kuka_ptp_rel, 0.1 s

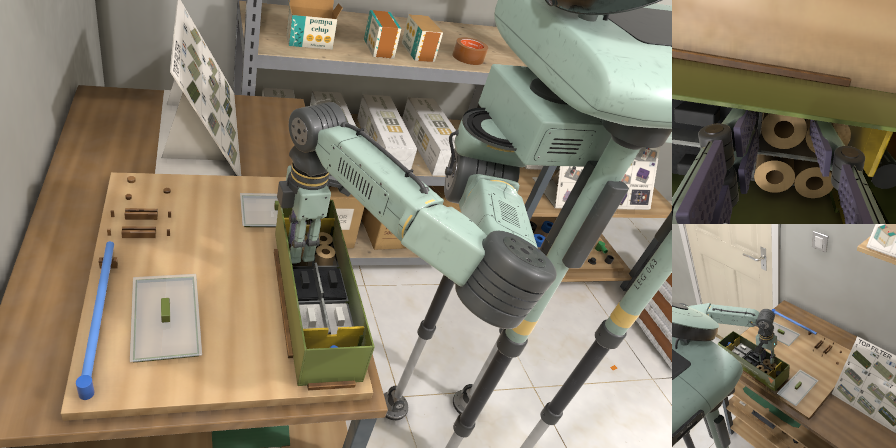R joints -74 101 75 135 -108 -92 -72, 549 21 100, 0 0 -100, 15 -99 0, 40. Torso joints 606. Base. Camera 730 754 779, -24 -74 -63, -97 18 16

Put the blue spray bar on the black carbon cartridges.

PTP_REL {A1 -0.02, A2 1.08, A3 -1.98, A4 -1.00, A5 -2.10, A6 -0.89, A7 0.41}
